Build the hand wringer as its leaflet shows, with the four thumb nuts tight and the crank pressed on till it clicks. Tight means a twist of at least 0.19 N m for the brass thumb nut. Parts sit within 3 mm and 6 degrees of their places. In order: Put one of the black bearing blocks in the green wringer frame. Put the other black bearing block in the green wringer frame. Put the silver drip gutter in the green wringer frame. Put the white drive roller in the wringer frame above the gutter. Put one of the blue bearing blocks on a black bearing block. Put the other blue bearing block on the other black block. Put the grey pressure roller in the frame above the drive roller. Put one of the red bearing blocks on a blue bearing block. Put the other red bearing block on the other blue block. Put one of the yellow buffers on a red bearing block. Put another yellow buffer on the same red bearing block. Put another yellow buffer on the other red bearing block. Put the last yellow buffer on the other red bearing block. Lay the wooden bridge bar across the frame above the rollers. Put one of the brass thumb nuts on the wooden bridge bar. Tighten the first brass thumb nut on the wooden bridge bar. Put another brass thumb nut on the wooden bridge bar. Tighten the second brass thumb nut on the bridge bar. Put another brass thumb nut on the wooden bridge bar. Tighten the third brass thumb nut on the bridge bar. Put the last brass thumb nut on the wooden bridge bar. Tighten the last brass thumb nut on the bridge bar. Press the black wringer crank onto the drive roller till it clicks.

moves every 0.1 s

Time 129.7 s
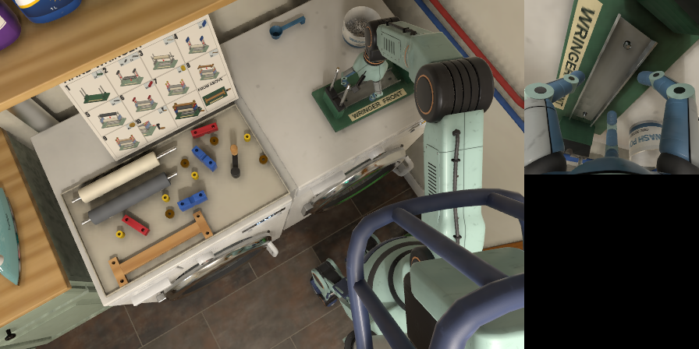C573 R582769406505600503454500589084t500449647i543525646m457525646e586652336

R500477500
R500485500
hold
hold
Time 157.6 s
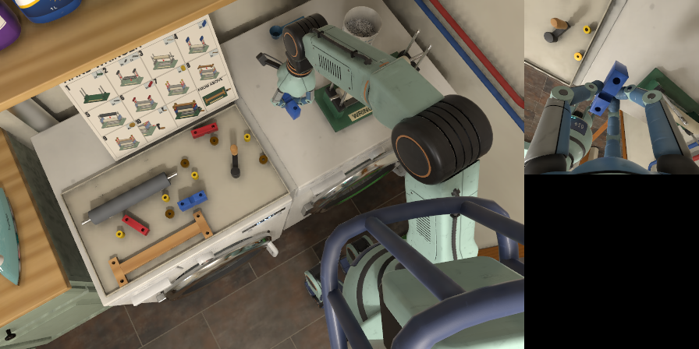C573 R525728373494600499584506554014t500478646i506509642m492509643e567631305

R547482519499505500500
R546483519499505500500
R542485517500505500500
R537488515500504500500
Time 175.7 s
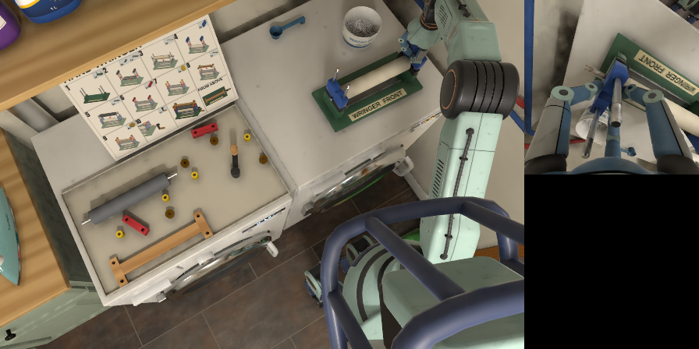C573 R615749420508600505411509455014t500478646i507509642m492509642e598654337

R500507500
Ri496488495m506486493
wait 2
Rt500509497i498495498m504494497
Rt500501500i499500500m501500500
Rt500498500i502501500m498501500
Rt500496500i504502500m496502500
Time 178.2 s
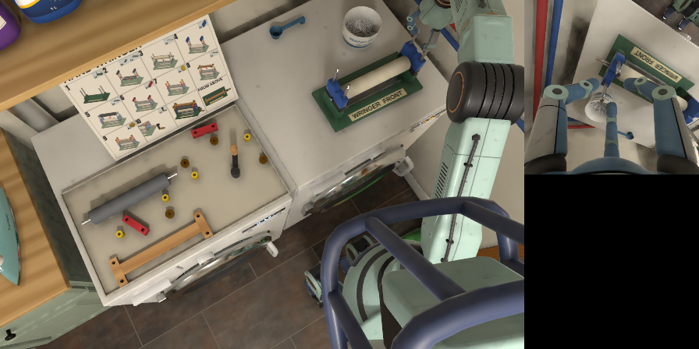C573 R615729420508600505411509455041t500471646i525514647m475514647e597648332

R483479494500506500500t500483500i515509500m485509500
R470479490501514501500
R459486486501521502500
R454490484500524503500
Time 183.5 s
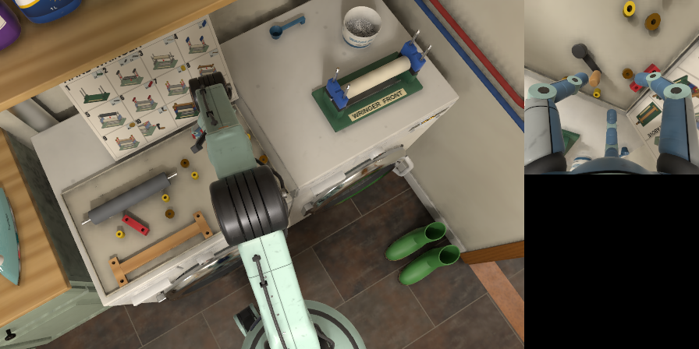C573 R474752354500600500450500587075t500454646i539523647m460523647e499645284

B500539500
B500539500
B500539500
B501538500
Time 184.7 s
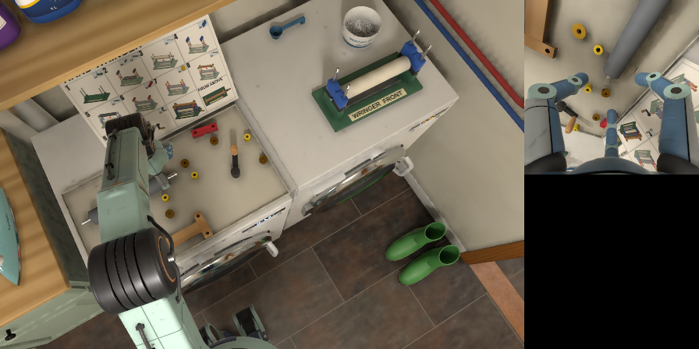C573 R436752331500600500450500587075t500454646i539523647m460523647e459645260

B500527501
B500525500
B500523500
B500521500
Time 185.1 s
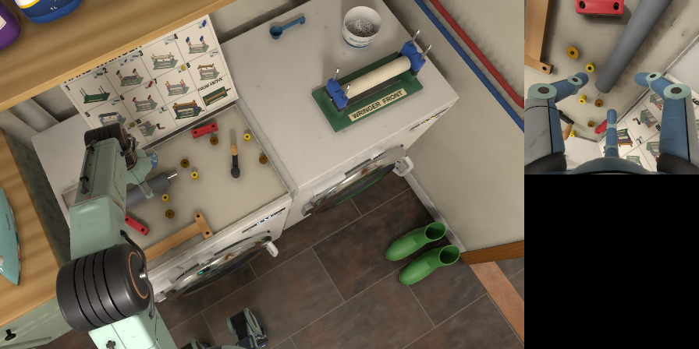C573 R425752325500600500450500587075t500454646i539523647m460523647e449645254

B501519500
B501516500
B500514500
B500512500
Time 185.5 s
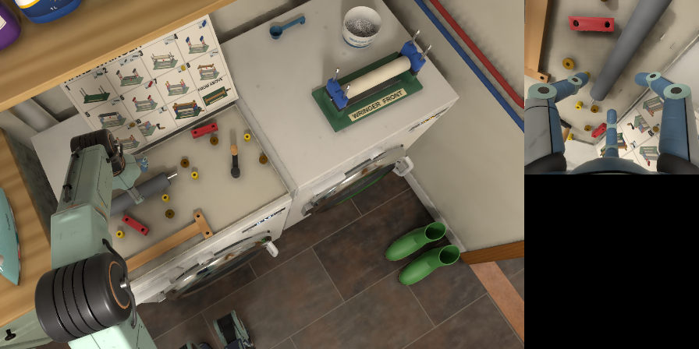C573 R419752322500600500450500587075t500454646i539523647m460523647e443645251

B500510500
B500508500
B500505500
B500503500
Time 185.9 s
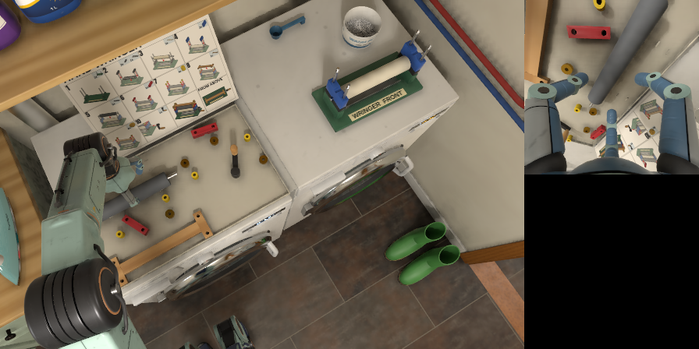C573 R416752320500600500450500587075t500454646i539523647m460523647e440645249

hold
hold
hold
R490506499
R481512497
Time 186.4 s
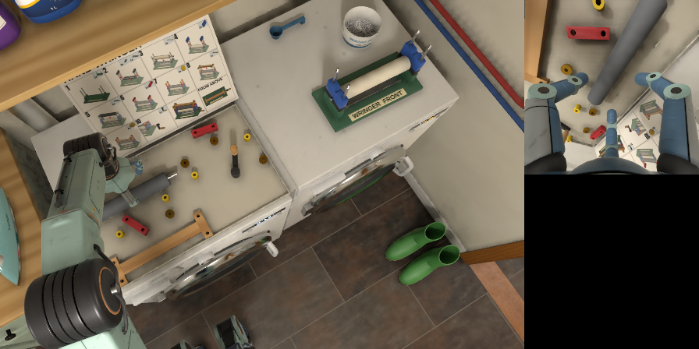C573 R415753320500600500450500587075t500454646i539523647m460523647e439646249

R481515497
R488514499
R495509499
hold
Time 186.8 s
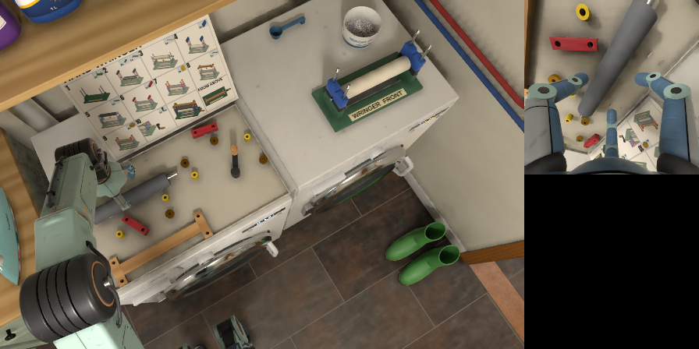C573 R409759319500600500450500587075t500454646i539523647m460523647e436649251

R500500500
hold
hold
hold
R502514499
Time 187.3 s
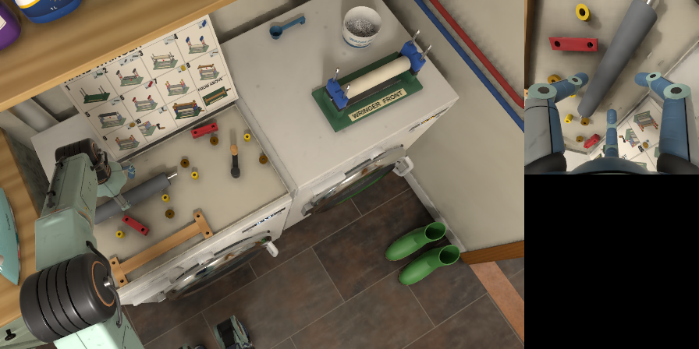C573 R409759319500600500450500587075t500454646i539523647m460523647e436649251

R503528498
R502531499501501500500
R501527500
R500522500
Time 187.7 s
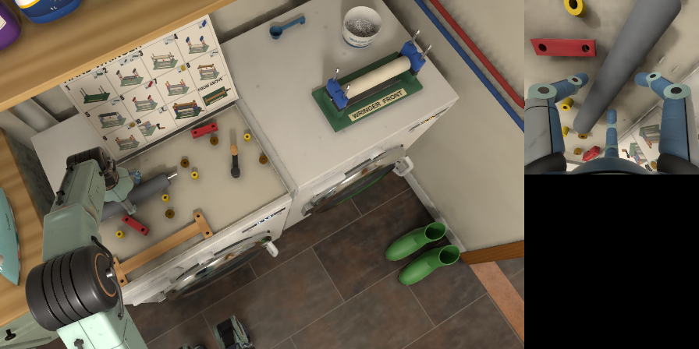C573 R410771319500600500451500587075t500454646i539523647m460523647e434654254

R500516500
R500509500
hold
hold
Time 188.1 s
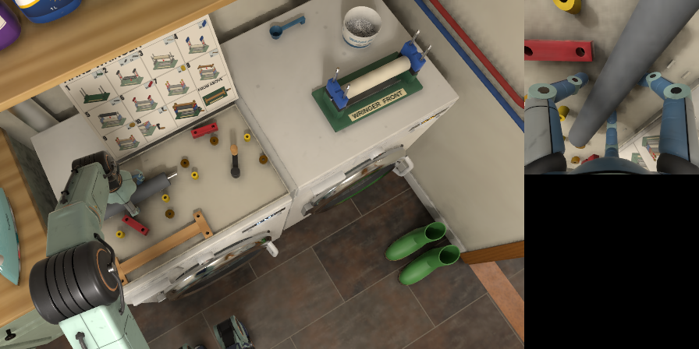C573 R410775319500600501451499587075t500454646i539523647m460523647e434656256

hold
Rt500512500i490494500m510494500
hold
Rt500512500i490494500m510494500
Rt500501500i498499500m502499500
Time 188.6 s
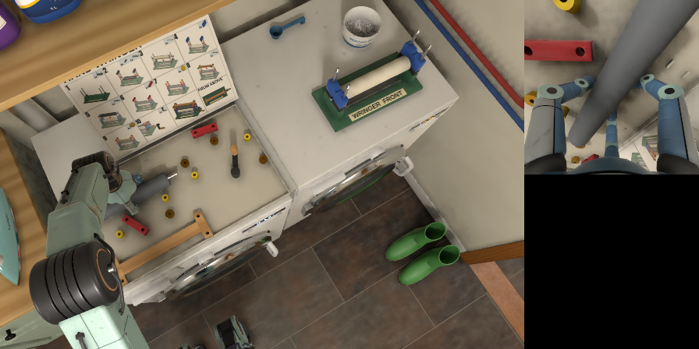C573 R410775319500600501451499587057t500464646i532519647m467519647e434656256

Rt500508497i489493496m512493496
Rt500519493i475485489m525485489
Rt500529488i465479480m535479480
Rt500528488m530480482
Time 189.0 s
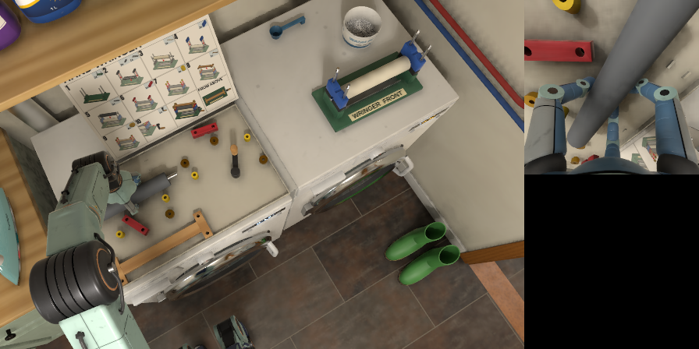C573 R410776319500600501451499587039t500467646i519516643m481516643e434656256

R502490500t500531487i475481484m525481484
R505475501t500529488i481483488m518483489
R511462502t500528489i485484490m515484490
R519453502t500525491i488485492m512485492
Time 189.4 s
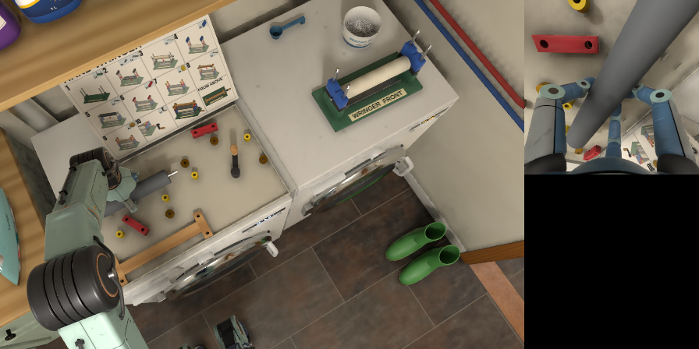C573 R412769319500600501451499587033t500467646i513515642m487516642e436652253

R525449503500501499500t500523492i490486493m510486493
R528451503t500521493i492487495m508487495
R528454504499501500500t500520493i493488495m507488495
R528453504499501500500t500518494i495489496m505489496
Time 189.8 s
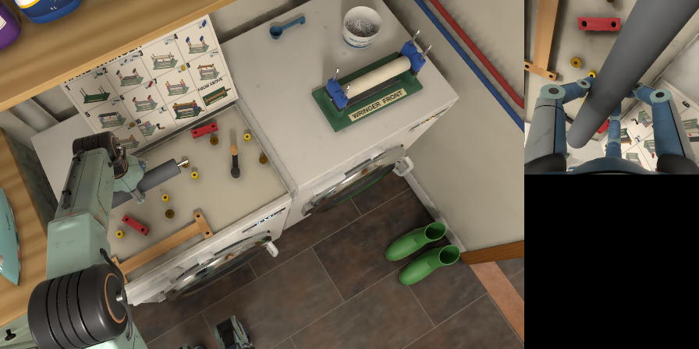C573 R424747321500600501452499588034t500467646i514516643m486516643e444642246

R528453504t500517495i496490497m504490497
R528455503500501499500t500516495i497491497m503490497
R525459503t500516495m502491497
R520466503499501499500t500515496i498491498m502491498
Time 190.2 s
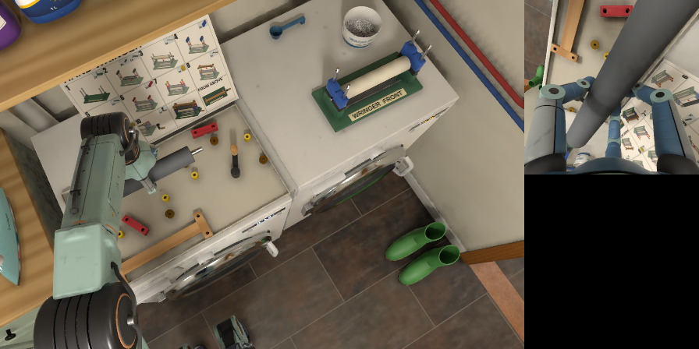C573 R436728322500600501453499588035t500466647i515516643m485516643e450636241

R512478502t500514496i499492498m501492498
R505490501
R501497500500500500500m501492498
Rt500513496i500492499m500492499
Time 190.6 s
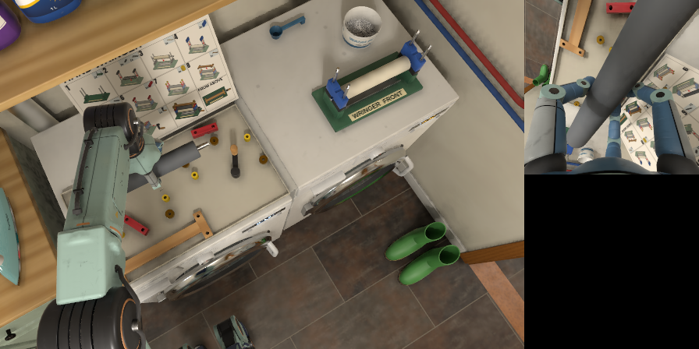C573 R439722323500600500453500589036t500466647i515516643m485516643e451635240

Rm500493499
Ri500493499
B500498500
Ri500493498 B500495500
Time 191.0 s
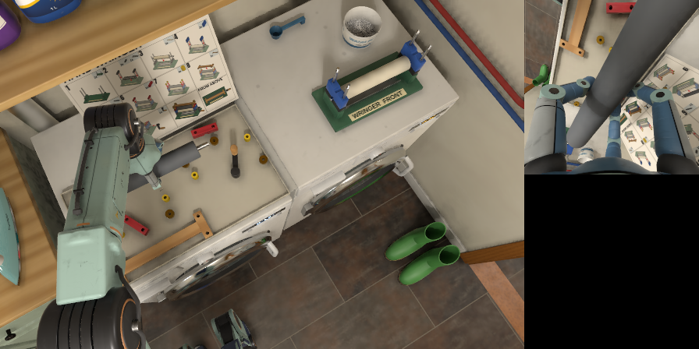C573 R439722323500600500454500589036t500466647i515516644m485516644e451635240

B500493500
B500491500
B500488500
B500486500
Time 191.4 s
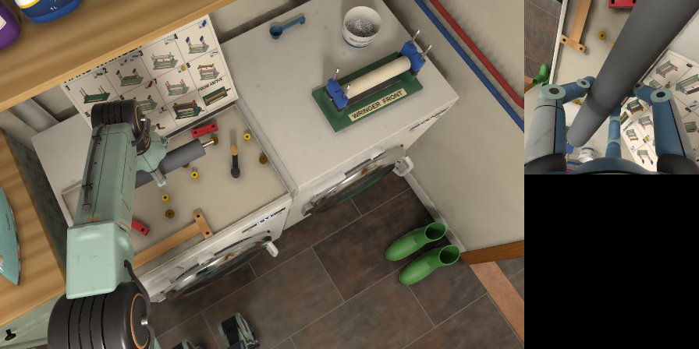C573 R443722325500600501454500589036t500466647i515516643m485516644e455635242

B500484500
B500482500
B500480500
B499478500
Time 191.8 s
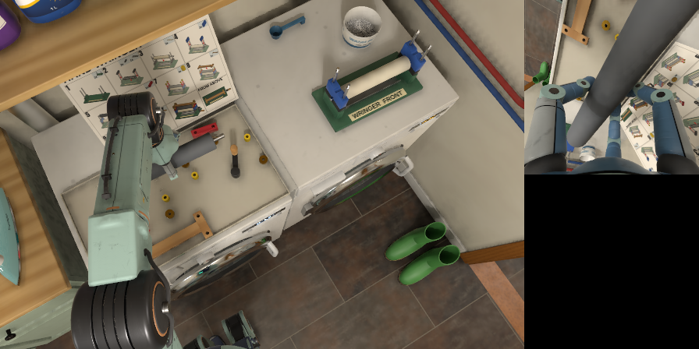C573 R449722329500600500454500589036t500466647i515516643m485516644e461635246

B499476500
B500474500
B500472500
B500470500
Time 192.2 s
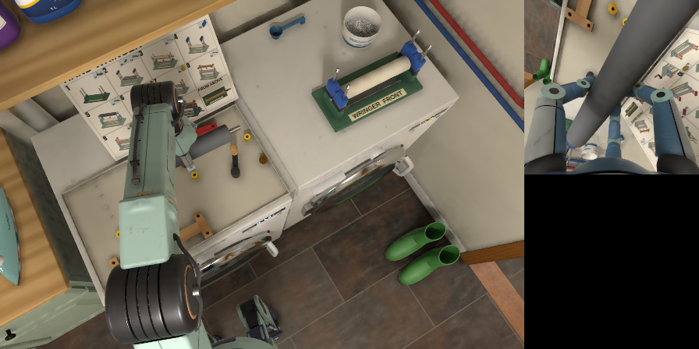C573 R459722335500600500454500589036t500466647i515516643m485516644e471635251

B500469500
B500467499
B499466499
B499465500
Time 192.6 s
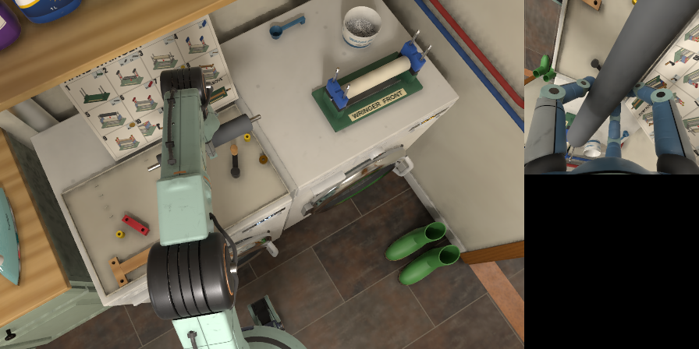C573 R470722341500600500454500589036t500466647i515516643m485516644e483635259

B500464500
B500462500
B500462500
B500461500
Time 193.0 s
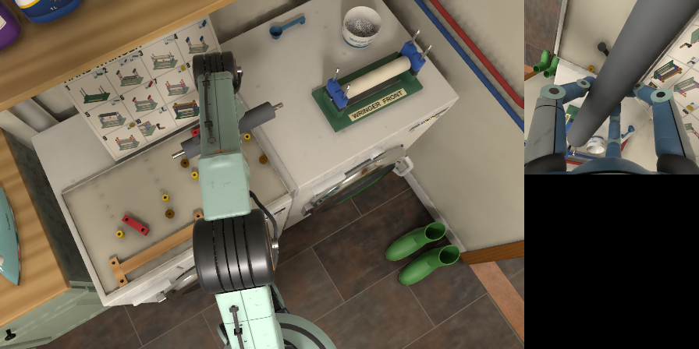C573 R485722350500600500454500589036t500466647i515516643m485516644e497635267

B499460500
B499460500
B500460500
B500460500
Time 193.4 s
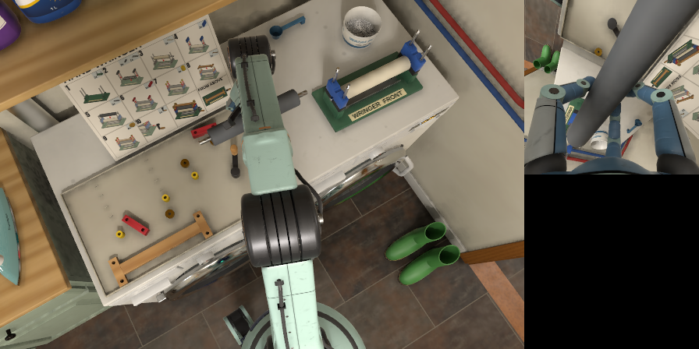C573 R501722359500600500454500589036t500466647i515516643m485516644e512635276

B500459500
B499460500
B499460500
B500461499
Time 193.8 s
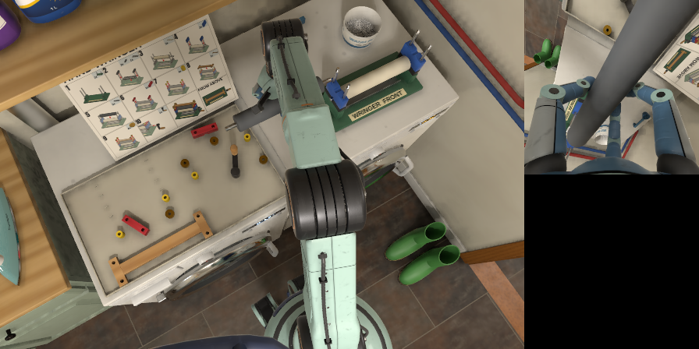C573 R514722367500600500454500589036t500466647i515516643m485516644e528635284

B500461499
B500462500
B499463500
B499463500
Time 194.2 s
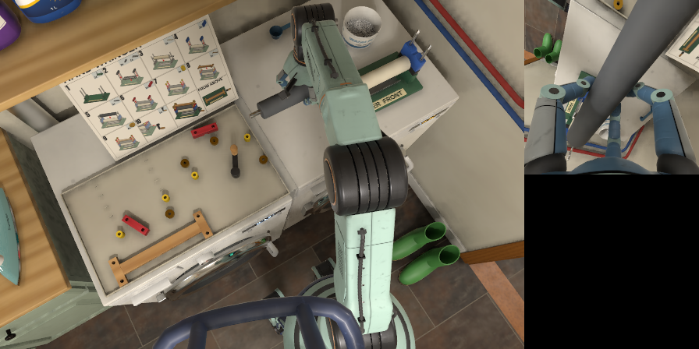C573 R529722375500600500454500589036t500466647i515516643m485516644e542635293

B500464500
B500466500
B500467500
B500468500
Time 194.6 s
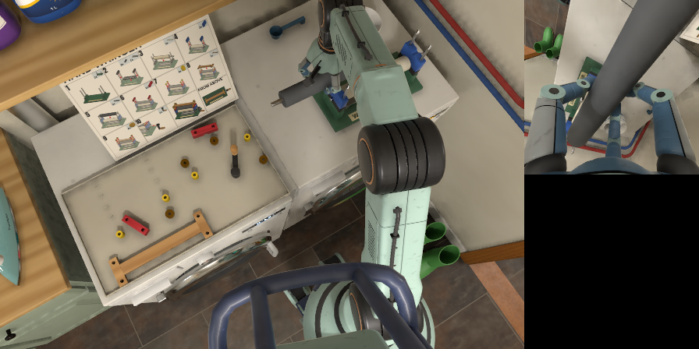C573 R542722383500600500454500589036t500466647i515516643m485516644e555635301

B500470500
B499472500
B499474500
B500475500
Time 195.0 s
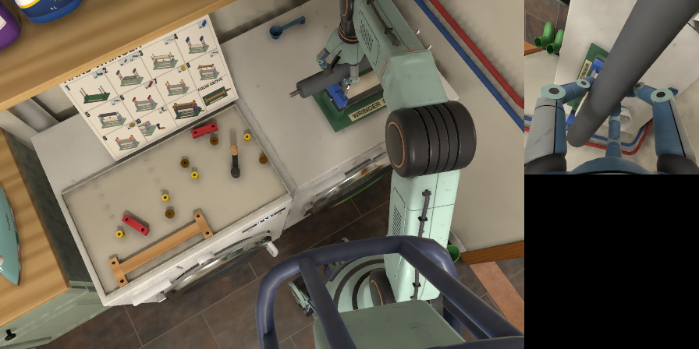C573 R554722390500600500454500589036t500466647i515516643m485516644e566635307

B500477500
B500479500
B500481500
B500484500
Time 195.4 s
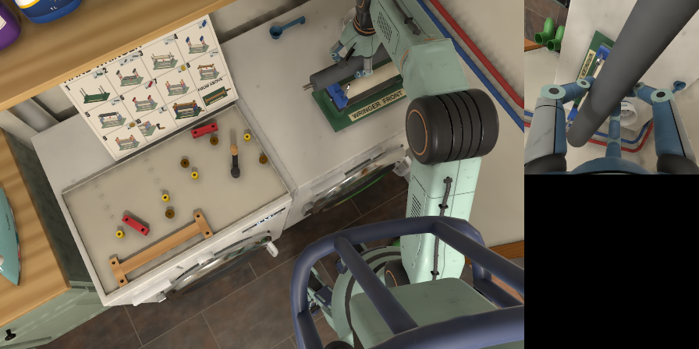C573 R563722395500600500454500589036t500466647i515516643m485516644e574635312

B500486500
B500488500
B500490500
B500492500
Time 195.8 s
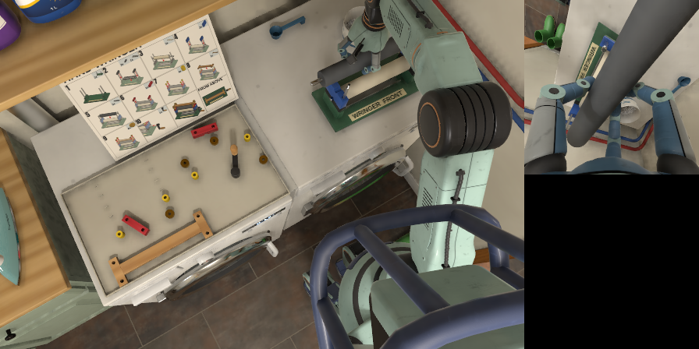C573 R567722398500600500454500589036t500466647i515516643m485516644e579635314

B500495500
B500497500
hold
hold
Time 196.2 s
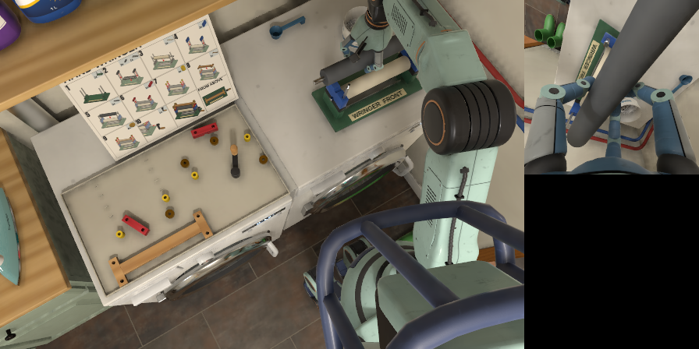C573 R568722398500600500454500589036t500466647i515516643m485516644e580635315

hold
R502502501
R504505502
hold
R501499500
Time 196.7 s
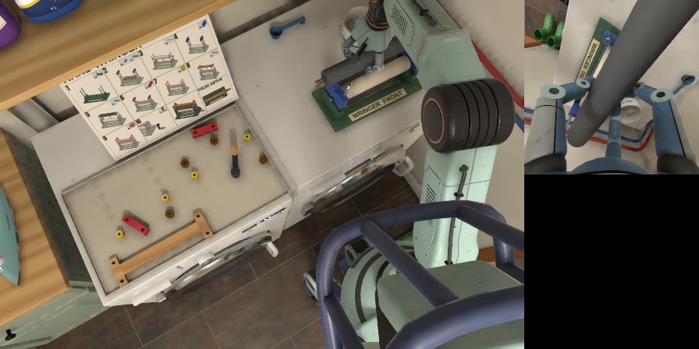C573 R569724399500600500454500589036t500466647i515516643m485516644e580635316

hold
hold
hold
R512501506
R525504512500500499500
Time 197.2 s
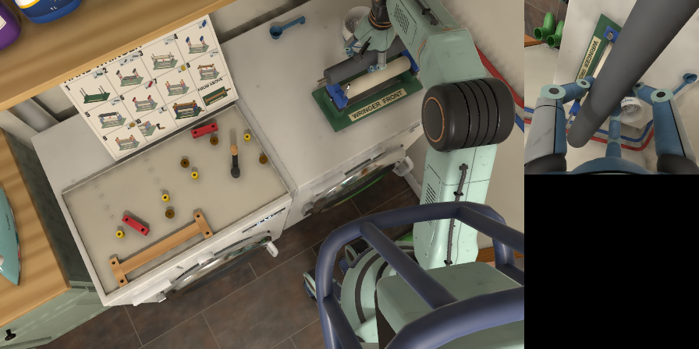C573 R573725401500600500454500589036t500466647i515516643m485516644e581636317

R536508518
R539512520
R527522513
R512532505500500499500
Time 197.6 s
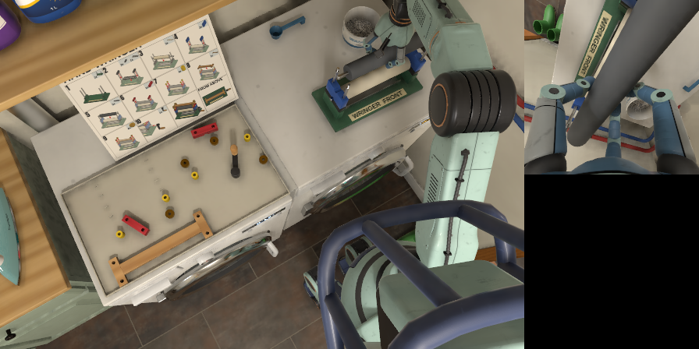C573 R586734407501600500454500589036t500466647i515516643m485516644e586641324

R503534501
R500531500
R500526500
R500521499
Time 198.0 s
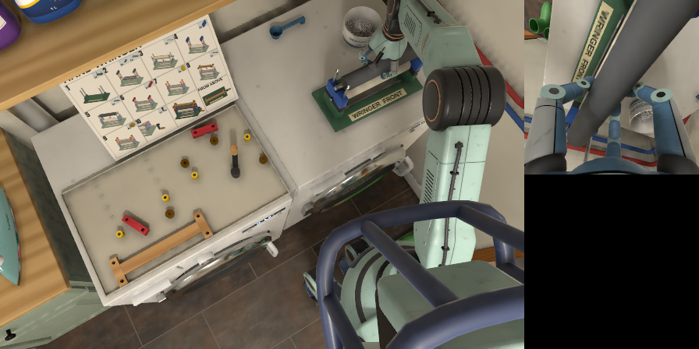C573 R587747408502600500454501589036t500466647i515516643m485516644e586646329

R500515499
R500510499
R500504499
hold
Rt500514496i499492499m501492498
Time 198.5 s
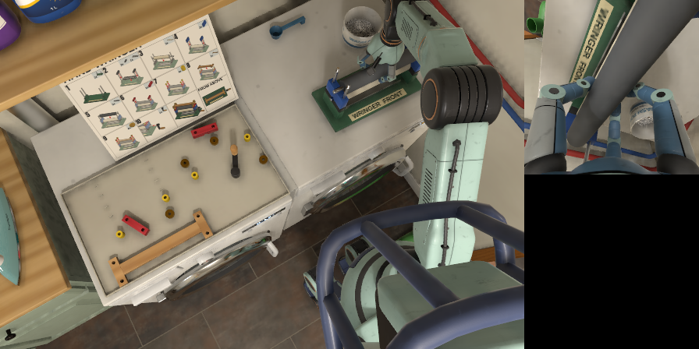C573 R586751407502600500454501589036t500466647i515516643m485516644e586647330

hold
R500501500t500513496i499493498m501493498
Rt500507497i504496500m496496500
Rt500497500i515502503m485502503
Rt500490500i522506503m478506503
Rt500489500i521508503m479508503
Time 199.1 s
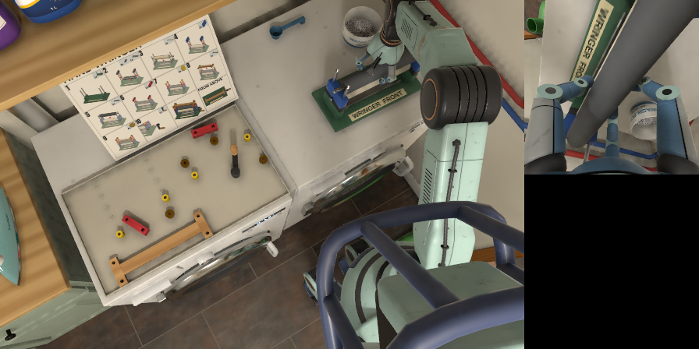C573 R586751407502600500454501589058t500460647i531519646m469519646e586648330

Rt500491500i514505501m486505501
Rt500497500i506502500m494502500
Rm498500500
R500498500
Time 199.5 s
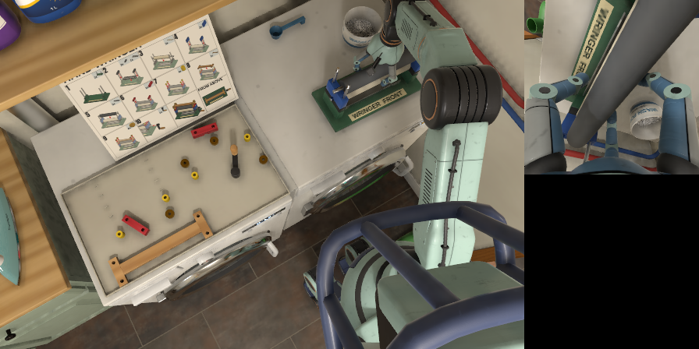C573 R586751407502600500454501589074t500455647i539523646m461523647e586648330

R500490500
R500481500
R500475500
R500475499
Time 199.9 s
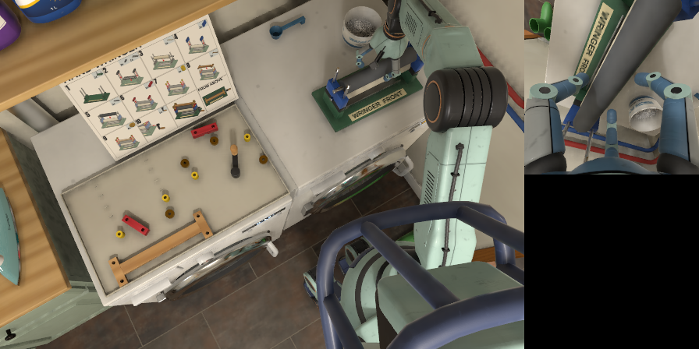C573 R586744407502600500454501589075t500455647i539523646m460523647e586645328

R500484500
hold
R500500500
hold
Rt500507500i492495500m509495500
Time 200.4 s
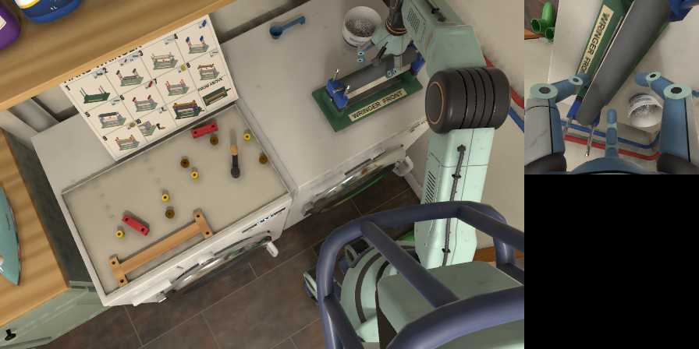C573 R586740407502600500454501589075t500455647i539523646m460523647e586644327

Ri493496503m507496503
Rt500506500i493496503m507495503
Ri492495502m508495502
Ri489494500m511493500
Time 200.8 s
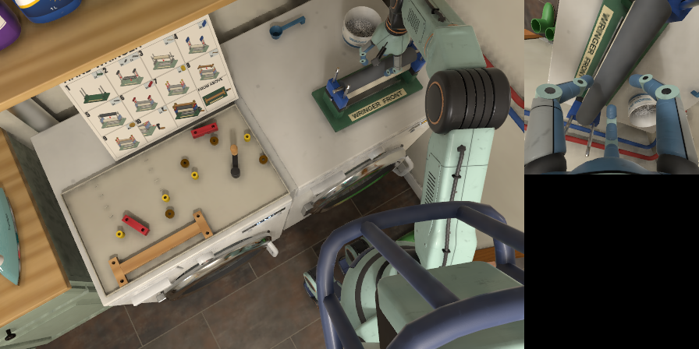C573 R586740407502600500454501589059t500462647i533519649m467519649e586644327

Ri488493499m512493499
Ri488493499m513493498
Ri488493498m512493497
hold
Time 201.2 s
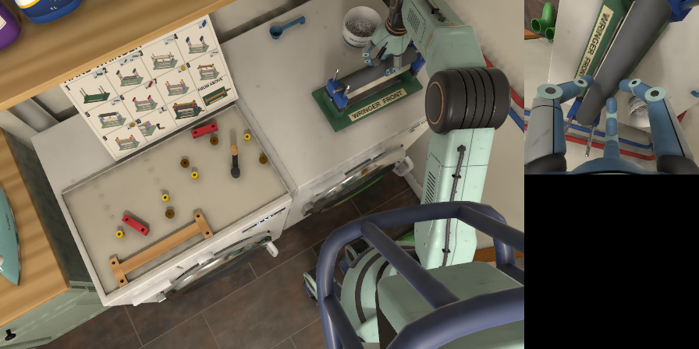C573 R586740407502600500454501589034t500462647i517510648m484509648e586644327

hold
hold
R500484500
R498468499
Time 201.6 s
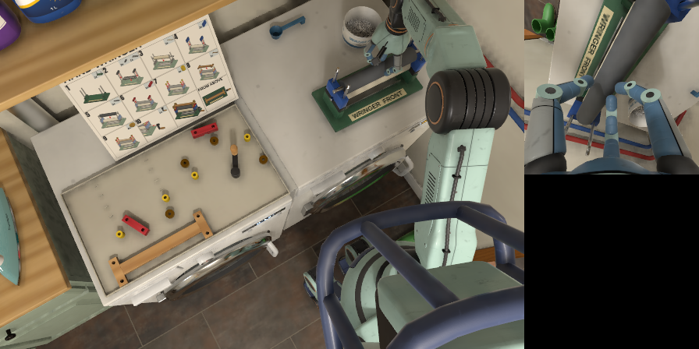C573 R586738407502600500454501589027t500463647i512507647m488507646e586643326

R488459497
R477461494
R464473491500501500500
R454489488
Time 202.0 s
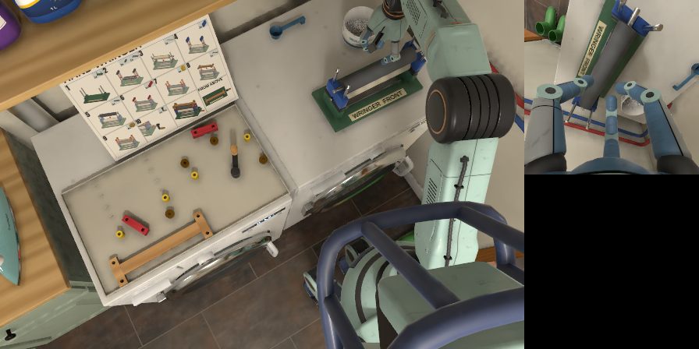C573 R577722405502600501454500589027t500463647i512507647m488507646e583638320

R450499486499501500500
R449503486499502501500
R449504487
R449504486500501501500
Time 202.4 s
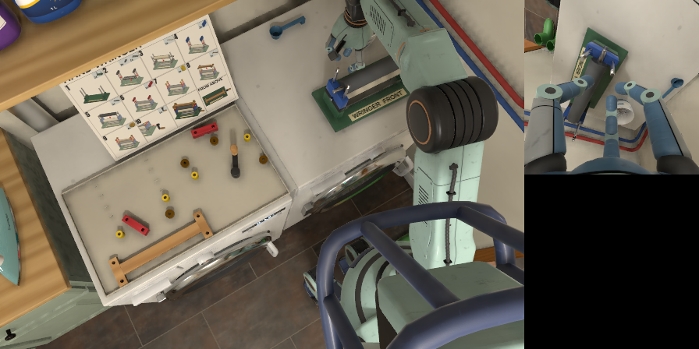C573 R555723399502600500456501590027t500463647i512507647m488507646e574637317

R449505486
R449506486500501501500
R451508487
R450512487500502501500
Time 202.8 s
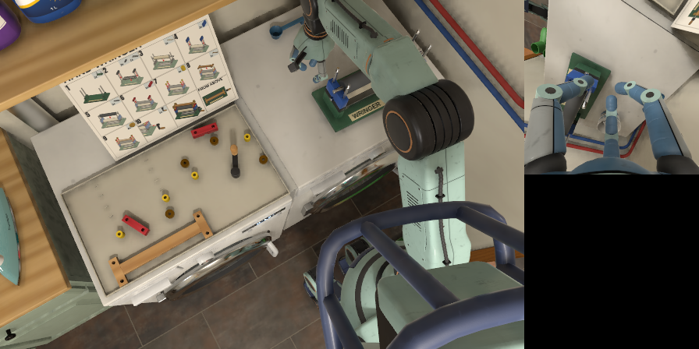C573 R533726393501600500457500590027t500463647i512507647m488507646e566639316

R452517488
R453520488
R455523488500501501500
R455526488
